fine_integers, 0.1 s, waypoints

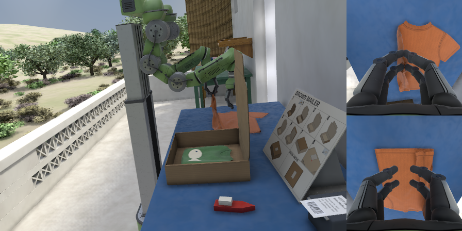R 444 -203 145, 0 0 -100, -100 0 0, 25, tips 19 -20 147, 18 20 146, -18 20 147, -18 -20 147. L 327 99 158, 13 0 -99, 99 1 13, 0, tips 19 3 147, 18 -6 148, -18 -7 148, -18 8 148. Base. Camera 337 -1742 544, -14 95 -26, 99 12 -12
44400,-20278,14473,22198,-22193,7,2463,1876,-2031,14657,1842,2032,14638,-1842,2006,14653,-1842,-1993,14665,32676,9911,15848,21390,21604,1413,0,1898,320,14687,1842,-580,14815,-1842,-709,14824,-1842,836,14813,0,0,0

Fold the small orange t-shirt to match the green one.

44388,-20300,14421,22198,-22193,1,2433,1877,-2081,14732,1842,2082,14695,-1842,2018,14608,-1842,-2074,14683,31547,9854,14037,21441,21641,1357,0,1881,-2579,12753,1842,3700,11631,-1842,3564,11647,-1842,-3434,11729,-6,-14,1
